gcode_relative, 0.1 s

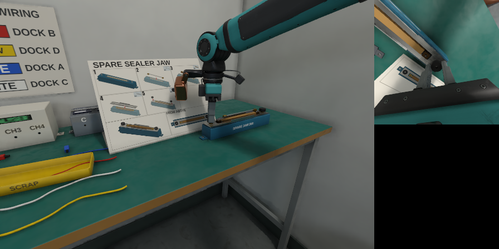R 648 60 74, 0 0 -100, -78 63 0, 26. Camera 230 461 278, 76 -54 -37, -58 -81 -1

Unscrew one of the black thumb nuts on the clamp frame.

G91 G1 X0.0 Y0.0 Z0.0 A0.0 B0.0 C11.7 S16.8
